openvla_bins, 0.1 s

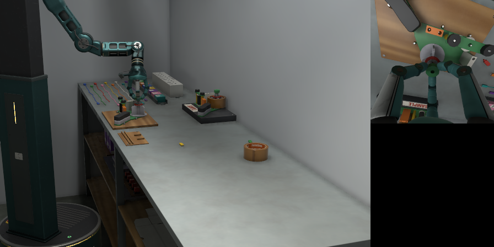R -234 -131 2745, 0 96 27, -5 -27 96, 24, tips 0 -20 152, 18 10 152, -18 10 152. Base. Camera 1526, 0 -96 -27

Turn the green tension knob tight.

128 127 128 128 167 139 16 128 128 128 128 128 128 128 128 128 128 128 128
